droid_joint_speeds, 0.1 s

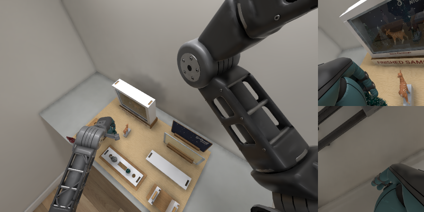R joints 100 3 0 118 0 -71 1, 303 -250 1040, 93 -5 36, -36 0 93, 96, tips 15 -12 123, 21 106 124, 4 106 125, -13 107 122. L joints 37 15 -49 92 23 -71 24, 575 0 121, 1 0 -100, -90 44 -1, 15, tips 15 -30 124, 23 -60 125, 6 -61 125, -10 -43 56. Torso joints 547. Base. Head -36 57. Camera 217 -41 768, 44 -32 -84, -58 -81 0

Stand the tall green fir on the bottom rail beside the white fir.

[0.00, 0.00, 0.00, 0.00, 0.00, 0.00, 0.00, 0.00, 0.000, 0.000, 0.000, 0.000, 0.000, 0.000, 0.000, 0.000, 0.000, 0.000, 0.000, 0.000, -0.39, 0.54, 0.14, 0.86, 0.06, -0.19, 0.11, 0.99, 0.000, 0.000, 0.000, 0.000, 0.000, 0.000, 0.000, 0.000, 0.000, 0.000, 0.000, 0.000, 0.000, 0.000, 0.000, 0.00, 0.00, 0.00]
